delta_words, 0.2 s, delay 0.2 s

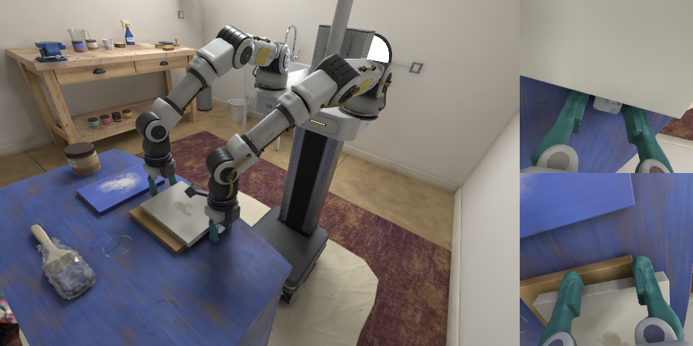R -246 469 557, 0 100 0, 60 0 80, 50. L -57 484 420, -2 100 -4, 59 5 80, 34. Camera 1357, 5 57 82, 100 -9 0

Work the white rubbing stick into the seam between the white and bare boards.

R right 0 L right 19 up 1 near 14 tipaway 0
